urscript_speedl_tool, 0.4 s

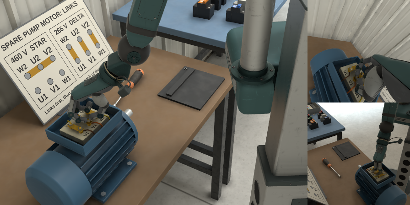R -212 662 735, -11 99 -10, -99 -10 10, 0, tips 10 37 106, 25 54 109, 6 43 72. Base. Camera 868, -4 64 77, 100 6 0

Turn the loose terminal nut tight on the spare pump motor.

speedl(in_tool([0.000, 0.000, 0.000, 0.00, 0.00, 0.00]), a=5)
rq_move(255)
set_thumb([0.009, -0.002, -0.001])
set_index([-0.006, 0.004, 0.000])
set_middle([0.000, 0.000, 0.000])
set_base([0.000, 0.000, 0.000])
